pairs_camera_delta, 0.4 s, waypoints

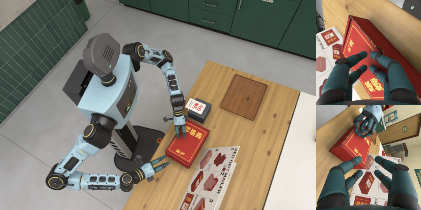R 30 294 1129, 80 -33 50, 38 -37 -85, 28, tips 18 -22 131, 19 22 131, -19 22 131, -19 -22 131. L 135 179 1273, 13 93 35, 1 -36 93, 4, tips 18 10 131, 19 -10 131, -19 -10 131, -19 9 131. Base. Camera 2088, -11 -48 -87

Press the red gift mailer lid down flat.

R: position x=+0 y=+0 z=+0 grip=+1 thumb thumb_x=+0 thumb_y=+0 thumb_z=+0 middle middle_x=+0 middle_y=+0 middle_z=+0 ring ring_x=+0 ring_y=+0 ring_z=+0 | L: position x=-2 y=-4 z=-1 rotation rx=+0.0 ry=+0.1 rz=-0.1 grip=+2 thumb thumb_x=+0 thumb_y=+3 thumb_z=+1 index index_x=+0 index_y=+0 index_z=+0 middle middle_x=+0 middle_y=+0 middle_z=+0 ring ring_x=+0 ring_y=+1 ring_z=+0 | base forward=+0 left=+0 turn_left=+0.0
